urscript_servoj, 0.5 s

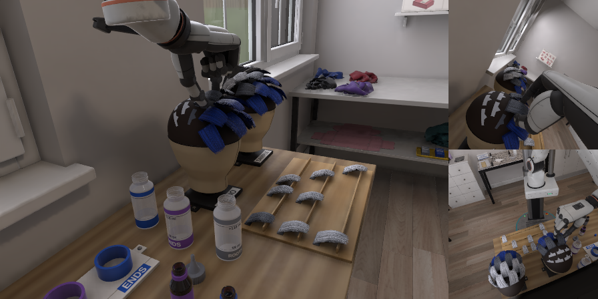R joints -26 35 88 -90 97 100, 693 61 297, 18 -36 -92, 19 -90 39, 17, tips 22 41 176, 22 94 178, 9 64 89, -15 61 80, -31 59 73. Torso joints 541. Base. Camera 189 511 449, 66 -64 -39, -71 -70 -4
servoj([-0.4590, 0.6141, 1.5403, -1.5657, 1.6859, 1.7523])
rq_move(223)
set_thumb([0.022, 0.041, 0.176])
set_index([0.022, 0.094, 0.178])
set_middle([0.009, 0.064, 0.089])
set_ring([-0.015, 0.061, 0.080])
set_little([-0.031, 0.059, 0.073])
set_torso([0.541])
set_base([0.000, 0.000, 0.0000])

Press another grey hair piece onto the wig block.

servoj([-0.4537, 0.6286, 1.5383, -1.5654, 1.6745, 1.7642])
rq_move(251)
set_thumb([0.022, 0.054, 0.173])
set_index([0.023, 0.081, 0.175])
set_ring([-0.015, 0.061, 0.079])
set_little([-0.030, 0.059, 0.073])
